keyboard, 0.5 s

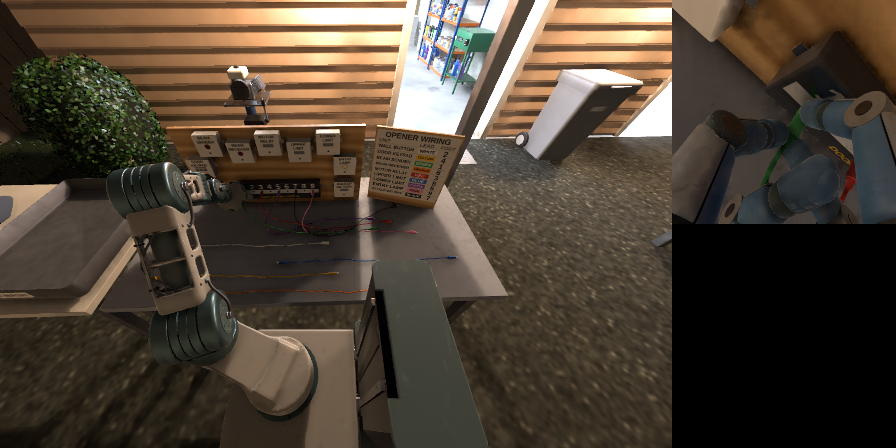R -397 632 716, -2 71 70, 100 0 3, 2, tips 0 -8 157, 30 0 160, 0 13 157, 24 0 99. Base. Head -90 48. Camera 726, 0 74 67, 100 0 0

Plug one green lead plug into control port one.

> a1 r1 w4 k1 x2 index -2 0 -1
